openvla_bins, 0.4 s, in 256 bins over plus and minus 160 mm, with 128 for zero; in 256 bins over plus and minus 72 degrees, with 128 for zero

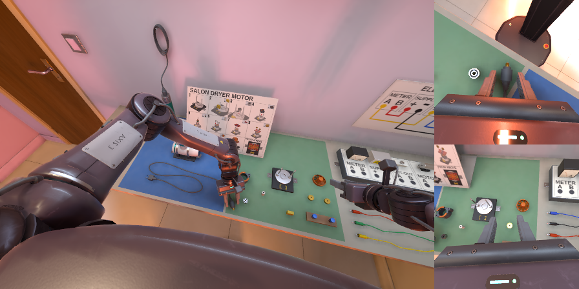R 425 132 556, 2 -4 100, 100 3 -2, 39. L 66 255 716, 11 89 44, -97 19 -15, 40. Base. Camera 755, 0 -59 -81

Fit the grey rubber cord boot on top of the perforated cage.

128 128 128 128 128 128 90 128 131 132 128 128 128 92 128 128 128
